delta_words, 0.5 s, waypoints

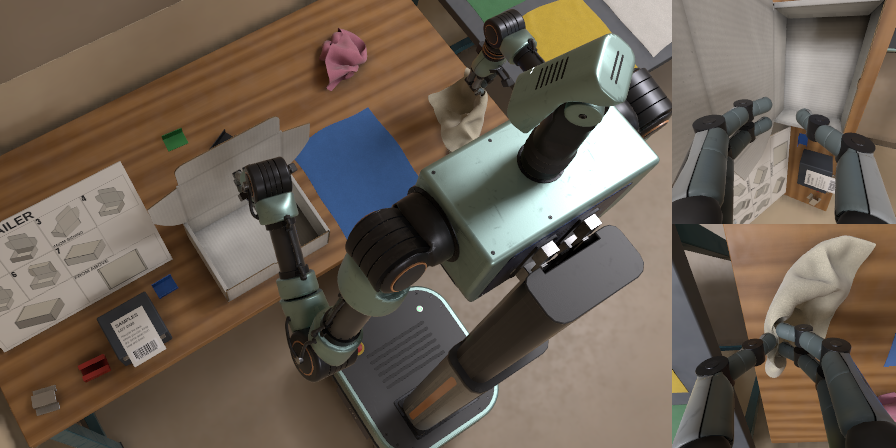R 454 1561 1010, 0 100 0, -84 0 -54, 0, tips 0 -17 144, 12 0 145, -12 0 146. L -92 1402 626, -18 94 29, 50 34 -80, 24, tips 0 21 146, 12 -20 147, -12 -20 147. Base. Camera 2476, 6 93 37, 100 -6 0

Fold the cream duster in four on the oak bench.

R right 22 down 24 away 13 tipaway 0t500513495i500491495m500488494 L right 0 close 1t500500500i500500500m500500500 B500500500
